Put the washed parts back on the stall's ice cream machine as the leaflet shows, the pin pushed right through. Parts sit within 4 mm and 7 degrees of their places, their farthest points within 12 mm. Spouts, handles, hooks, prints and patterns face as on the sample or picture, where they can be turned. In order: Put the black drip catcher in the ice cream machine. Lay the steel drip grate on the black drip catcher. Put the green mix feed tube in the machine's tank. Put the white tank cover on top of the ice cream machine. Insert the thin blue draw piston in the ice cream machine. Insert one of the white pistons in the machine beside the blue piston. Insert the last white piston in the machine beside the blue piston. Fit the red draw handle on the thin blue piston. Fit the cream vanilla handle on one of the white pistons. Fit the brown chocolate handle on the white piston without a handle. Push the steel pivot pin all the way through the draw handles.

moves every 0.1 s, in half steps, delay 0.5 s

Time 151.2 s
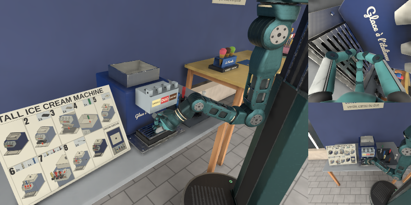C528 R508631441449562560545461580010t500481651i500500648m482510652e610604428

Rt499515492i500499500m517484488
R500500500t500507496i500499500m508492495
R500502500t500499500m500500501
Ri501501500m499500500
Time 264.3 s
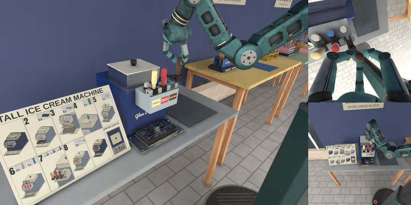C528 R526550439524591533597479487017t500483651i514508651m485509651e580537419

R500512500t499514493i487492493m516486489
R500522498502500498500t499514493i487492493m516486489
R500532498t499514493i487492493m516486489
R500536500502500500500t499514493i487492493m516486489
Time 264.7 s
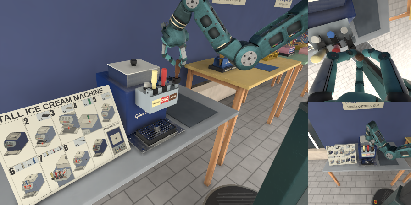C528 R526553440524592532597479487017t500483651i514508651m485509652e580538420

R496530508t499514493m516486489
R489516515t499514493m516486489
R485506519t499514493i487492493m516486489
R483502521t499514493i487492493m516486489
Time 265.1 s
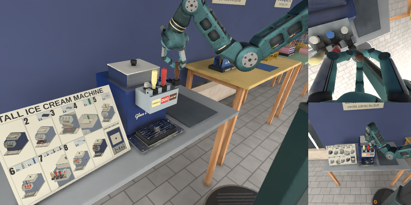C528 R526556440525591533597479487017t500483651i514508651m485509652e581539420

R485502519t499514493i487492493m516486489
R487502515t499514493i488492493m516486489
R494500508t499514493m516485489
Rt499514493m516485489
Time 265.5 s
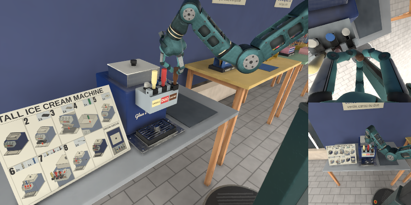C528 R524561442524591534597479486017t500483651i514508651m485509652e583541420

Rt499514493m516485489
R500500500t499514493m516485489
Rt499511495i491494495m512489492
Rt500504499i497498499m504496498
